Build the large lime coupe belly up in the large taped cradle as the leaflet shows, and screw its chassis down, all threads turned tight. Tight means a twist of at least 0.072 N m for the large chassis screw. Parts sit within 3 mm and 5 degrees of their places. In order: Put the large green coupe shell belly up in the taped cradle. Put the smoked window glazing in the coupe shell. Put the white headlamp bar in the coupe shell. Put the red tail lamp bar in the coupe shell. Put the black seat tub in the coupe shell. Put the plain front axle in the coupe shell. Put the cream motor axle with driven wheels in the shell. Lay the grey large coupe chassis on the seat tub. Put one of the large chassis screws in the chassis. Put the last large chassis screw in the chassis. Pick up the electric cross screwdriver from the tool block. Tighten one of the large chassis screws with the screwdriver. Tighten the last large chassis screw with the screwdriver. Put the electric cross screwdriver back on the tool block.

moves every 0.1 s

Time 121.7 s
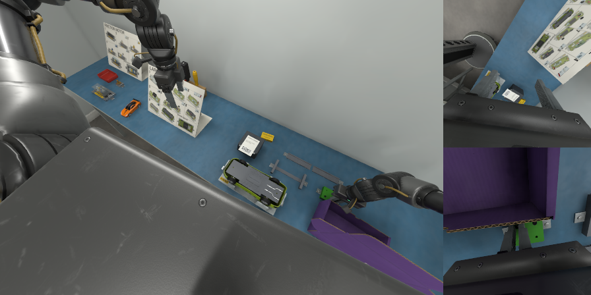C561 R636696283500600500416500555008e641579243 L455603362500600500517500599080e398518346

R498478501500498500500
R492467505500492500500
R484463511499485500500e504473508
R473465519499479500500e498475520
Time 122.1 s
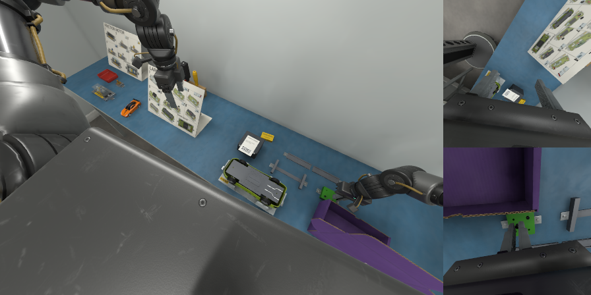C561 R633685285500600500411500546008e643571243 L455603362500600500517500599080e398518346

R463471525499475500500e492481528
R455478526500472500500e488487531
R451482522500470500500e485489533
R448483514500468500500e485490530
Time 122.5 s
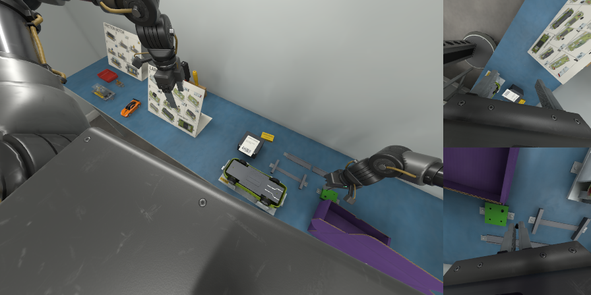C561 R616675294500600500400500510008e639565254 L455604362500600500517500599080e399518346

R447484506500468500500e484490529
R447484500500468500500
R446485496499468500500
R445485493499467500500
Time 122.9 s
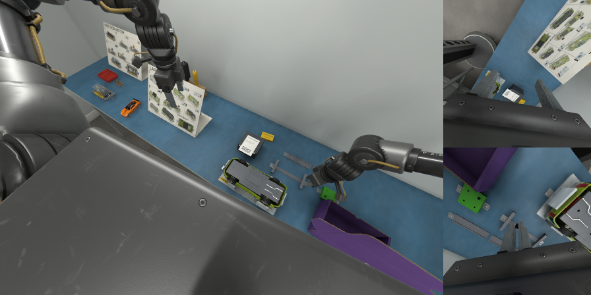C561 R595668295500600500406500465008e632561266 L455603362500600500517500599080e398517346

R445486491500468500500
R446488489500471501500e471495531
R447491488500473501500
R451498489499477500500
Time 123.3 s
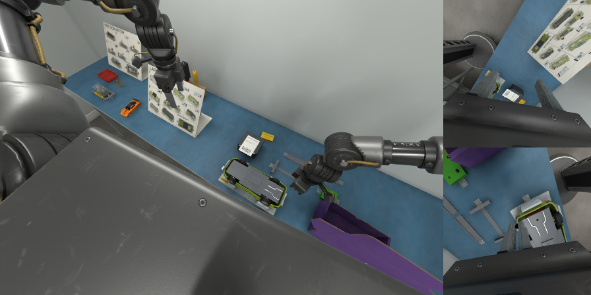C561 R573663291500600500429500430008e621559278 L455603362500600500517500599080e399518346

R457507490500481500500
R472515494500488500500
R487519497500494500500
R497514499
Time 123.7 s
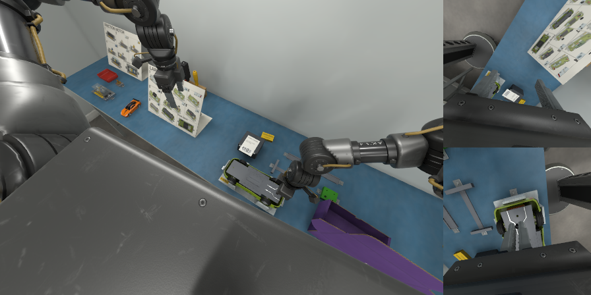C561 R561668289501600500443500418008e612565285 L455604362500600500517500599080e399518346

R500506499500499501500
hold
R500500500500500500500
hold
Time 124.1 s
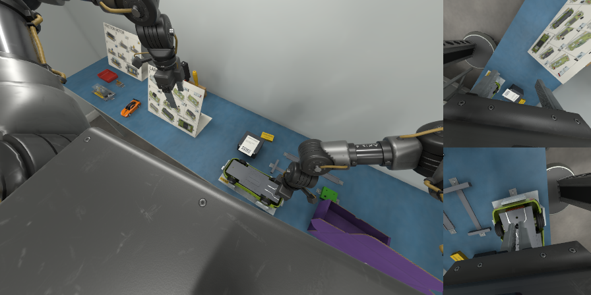C561 R560670289500600500444500417008e611567285 L455603362500600500517500599080e398518346

hold
R502504498
R504509497
R504512497
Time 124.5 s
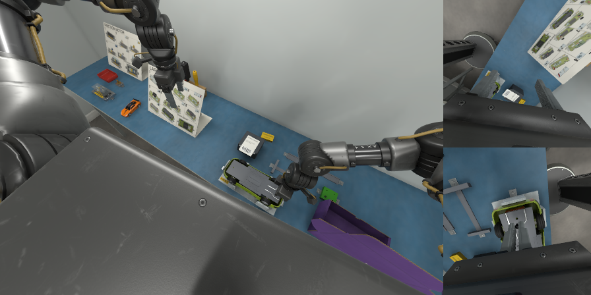C561 R561671288500600500444500417008e612568284 L455603362500600500517500599080e399518346

R502511499
R500509500
R500508500
R499506500
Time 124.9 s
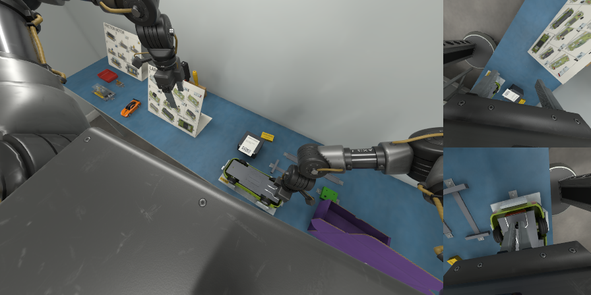C561 R561675288500600500444500417008e612571283 L455603362500600500517500599080e399518346

R500504500
hold
hold
hold
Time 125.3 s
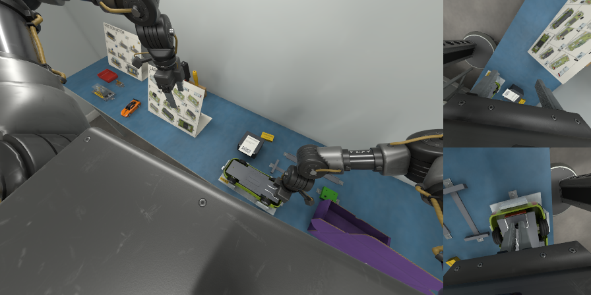C561 R561676288500600500444500417008e612572283 L455603362500600500517500599080e398518346

R500501500
R500502500
R500502499
R500501500
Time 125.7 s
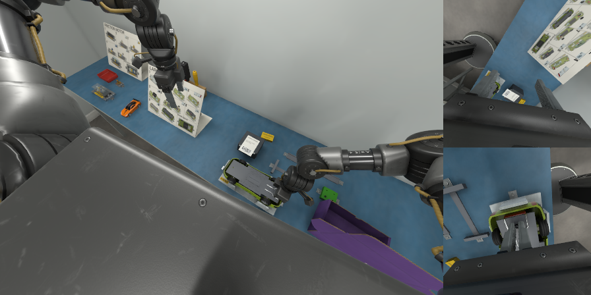C561 R561677288500600500444500417008e612573283 L455603362500600500517500599080e399518346

hold
hold
hold
R500500500500500500512
hold
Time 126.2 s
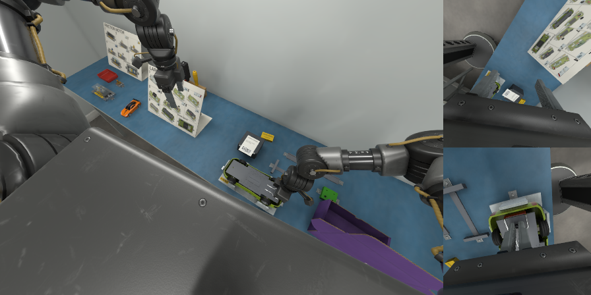C561 R561677288500600499444500417010e612573283 L455603362500600500517500599080e399518346

hold
hold
R500498499e498495503
R500494499e498493503
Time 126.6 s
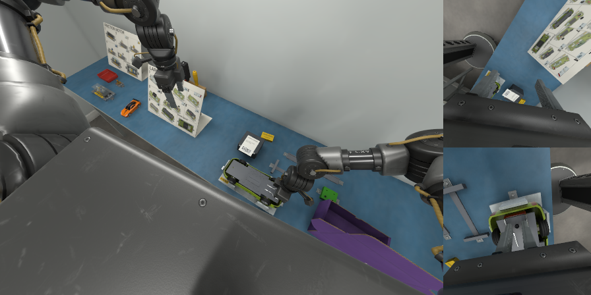C561 R561677288500600500444500417020e611572283 L455603362500600500517500599080e398518346

R500488500
R500484500
R500484500
R500486500
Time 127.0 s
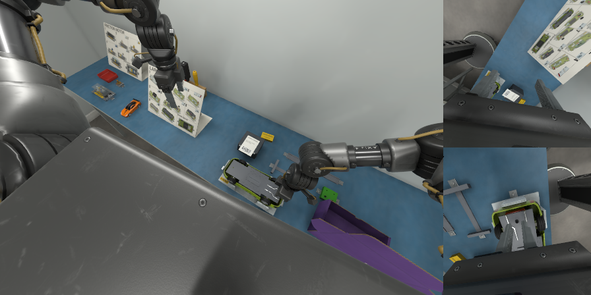C561 R561671288500600500444500417020e612568284 L455604362500600500517500599080e399518346

R500491500
R500496500
hold
hold
R510497500500504500500
